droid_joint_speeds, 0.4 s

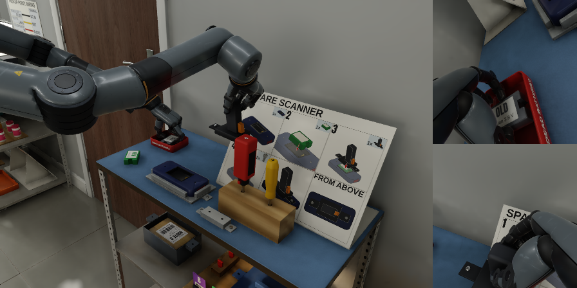R joints 63 39 -38 59 88 -64 2, 744 -150 255, -18 41 -90, 91 42 1, 22, tips 18 25 123, 25 63 125, 6 63 125, -14 43 56. L joints 44 48 -65 80 61 -31 -4, 659 184 16, 10 7 -99, -71 71 -2, 23, tips 16 -20 108, 26 -74 109, 6 -45 63, -14 -42 56. Torso joints 716. Base. Camera 347 -958 610, 35 82 -46, 92 -39 0

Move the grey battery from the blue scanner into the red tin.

[0.00, 0.00, 0.00, 0.01, 0.00, 0.00, 0.00, 0.92, 0.000, 0.000, 0.000, 0.000, 0.000, 0.000, 0.000, 0.000, 0.000, 0.000, 0.000, 0.000, 0.00, 0.01, 0.00, 0.02, -0.01, -0.01, 0.01, 0.73, -0.005, 0.021, 0.006, 0.000, -0.018, 0.004, 0.000, 0.000, 0.000, 0.000, 0.000, 0.003, 0.000, 0.000, 0.000, 0.000]
